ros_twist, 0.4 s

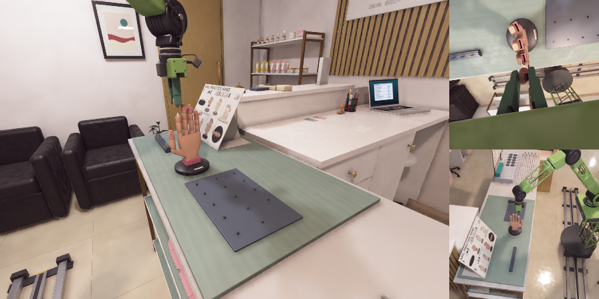R 856 267 253, 0 0 -100, -10 -99 0, 17. Base. Camera 525 -340 362, 61 70 -37, 74 -67 -3

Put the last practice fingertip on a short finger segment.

twist: {linear: {x: 0.000, y: 0.000, z: -0.021}, angular: {x: 0.00, y: 0.00, z: 0.00}}
gripper: {position: 0.000}
cmd_vel: {linear: {x: 0.000, y: 0.000}, angular: {z: 0.000}}
